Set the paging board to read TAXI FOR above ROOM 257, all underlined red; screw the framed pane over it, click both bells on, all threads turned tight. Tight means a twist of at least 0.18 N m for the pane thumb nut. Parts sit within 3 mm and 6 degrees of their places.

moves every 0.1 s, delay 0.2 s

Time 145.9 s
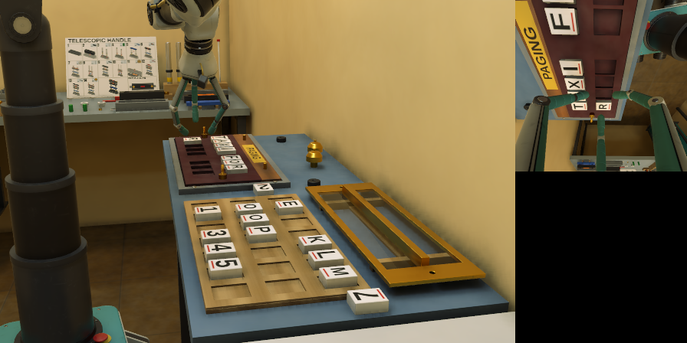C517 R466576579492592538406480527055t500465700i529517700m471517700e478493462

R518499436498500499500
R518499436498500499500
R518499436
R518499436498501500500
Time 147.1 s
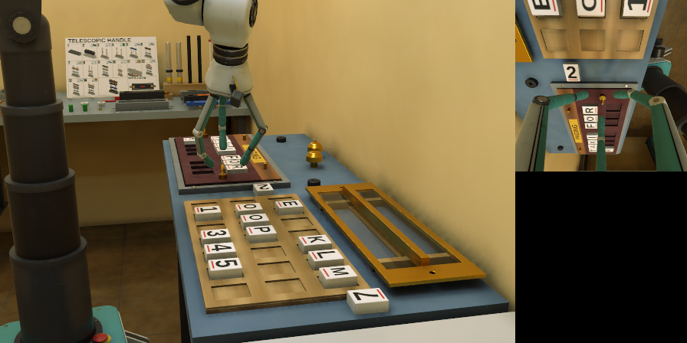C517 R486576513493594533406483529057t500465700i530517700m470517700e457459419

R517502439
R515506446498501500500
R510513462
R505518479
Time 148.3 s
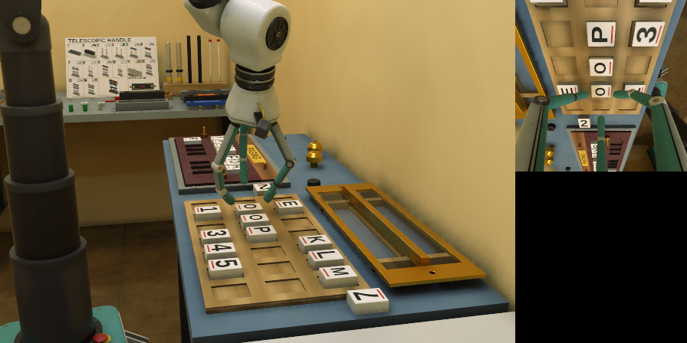C517 R497582482494595531406484530057t500465700i530517700m470517700e450451414

R499512501
R499508501
hold
hold
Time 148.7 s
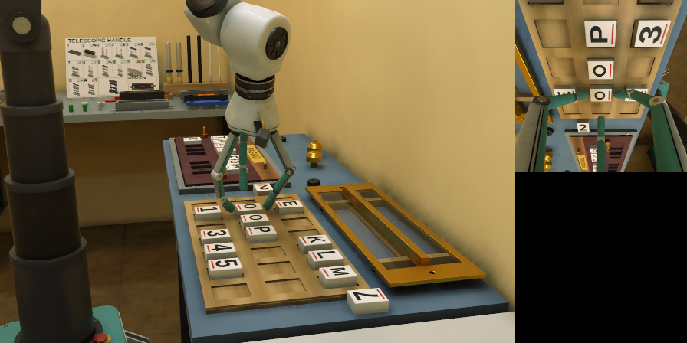C517 R497586482494595531406484530057t500465700i530517700m470517700e451453415

Rt500503500i497499500m503499500
Rt500509500i492496500m507496500
Rt500502500i498499500m502499500
Rt500506498i492495498m508495498
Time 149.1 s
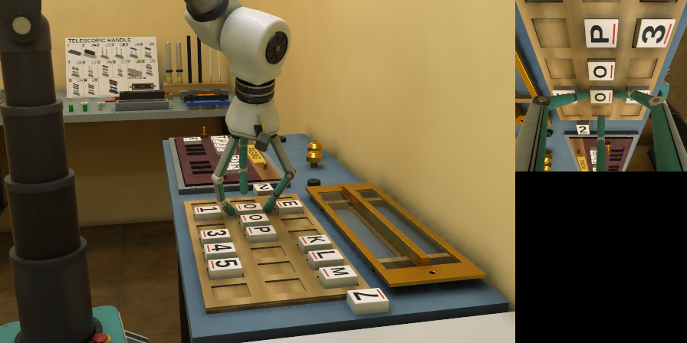C517 R497587482494595531406484530056t500466700i530517700m470517700e452454415

hold
Rt500506499
R499497501i495494499m503498500
R499488501i495493499
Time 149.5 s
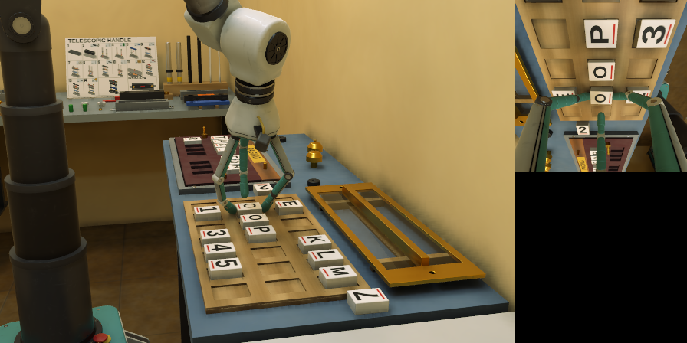C517 R497587482494595531406484530042t500471699i524516699m479512698e452454415

R498477503
R495466513t500505499i495493498
R491461526
R486469542501500500500
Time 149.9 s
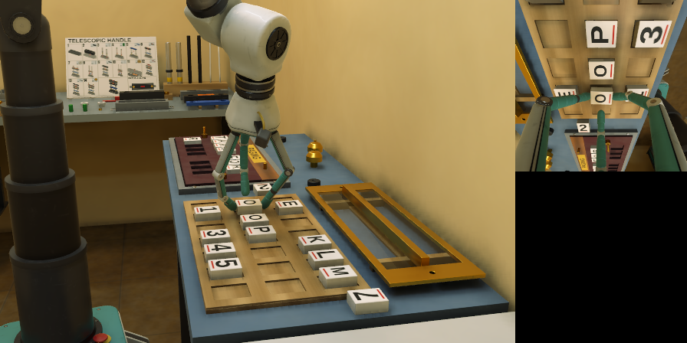C517 R497585482494595531406484530040t500471699i524516700m482510698e451453414

R482482555
R480493563502500500500e518514511
R479498565e522520515
R479498565502500500500
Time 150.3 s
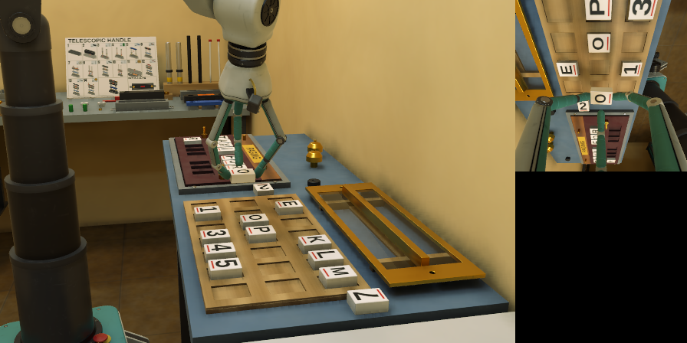C517 R493574493494595531406484530039t500471699i524516699m482510698e450451414

R478499565502500501500i496492499
R478499565503500501500
R479499565
R479499565502500500500
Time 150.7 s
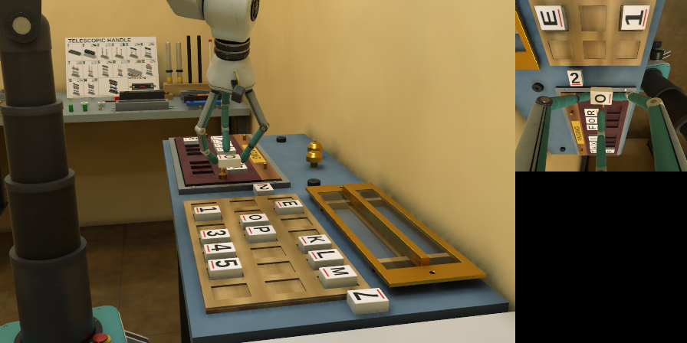C517 R486574515494594533406483530039t500471699i524516699m482510698e458459420

R479499565502500500500
R478499565502500500500
R479499565502500500500e523532538
R479499565502500500500
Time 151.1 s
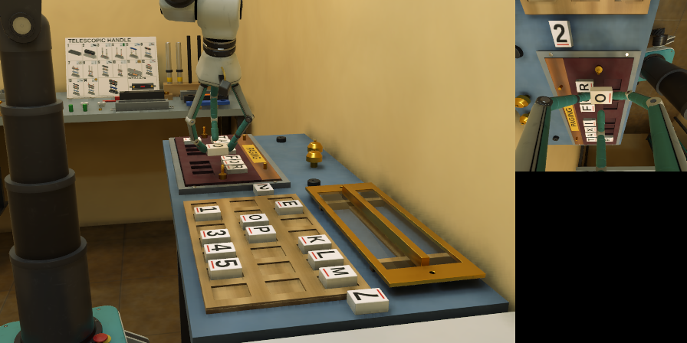C517 R479574537493593535406482529040t500471699i525515700m482510698e466470430

R479499564502500500500
R479499564502500500500
R479499564502500500500
R479499565502500500500
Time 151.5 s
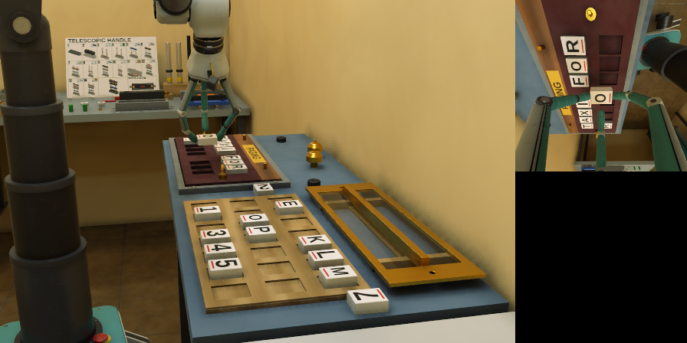C517 R472574558492593537406481529040t500471699i526515700m482510698e474482444

R479501563502500500500
R482510553
R486520540502501500500i494493498
R491524523
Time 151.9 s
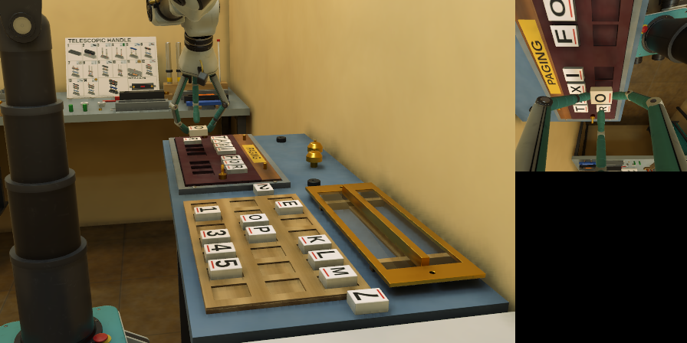C517 R465574580492592539406480528040t500471699i526515700m482510698e478493463

R495522511
R498514503
hold
hold
